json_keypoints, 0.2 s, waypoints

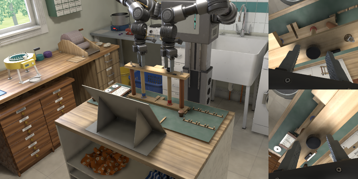R 511 -96 270, 0 0 -100, 58 81 0, 56. L 509 94 271, 0 0 -100, 53 85 0, 56. Base. Camera 1664 754 826, -69 -56 -46, -59 80 -8
{"right": {"points": [510.8, -95.7, 390.1, 488.6, -126.8, 270.2, 533.1, -65.0, 270.0]}, "left": {"points": [509.1, 94.8, 390.8, 528.7, 126.5, 270.7, 489.1, 62.3, 270.9]}, "base": [0.0, 0.0, 0.000]}

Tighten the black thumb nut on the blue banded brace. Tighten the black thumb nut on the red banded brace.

{"right": {"points": [511.1, -95.6, 384.9, 491.0, -128.3, 265.0, 531.1, -63.6, 264.8]}, "left": {"points": [509.3, 94.8, 385.6, 526.7, 127.8, 265.5, 491.6, 61.0, 265.8]}}
